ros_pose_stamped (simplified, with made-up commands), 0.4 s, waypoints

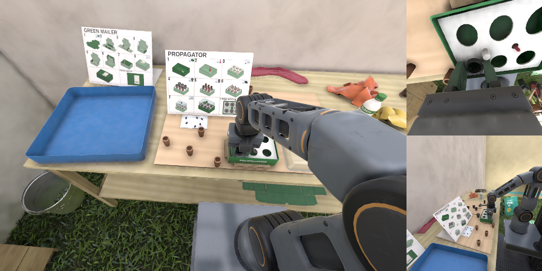R 322 65 61, 0 0 -100, -1 -100 0, 35. Base. Camera 13 171 553, 59 3 -81, 6 -100 0
pose: {position: {x: 0.3219, y: 0.0650, z: 0.0606}, orientation: {x: -1.000, y: 0.006, z: 0.001, w: 0.000}}
gripper: {position: 0.0354}
base: {forward: 0.0000, left: 0.0000, turn_left: 0.000}

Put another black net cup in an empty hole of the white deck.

pose: {position: {x: 0.3216, y: 0.0650, z: 0.0594}, orientation: {x: -1.000, y: 0.002, z: 0.001, w: -0.001}}
gripper: {position: 0.0504}
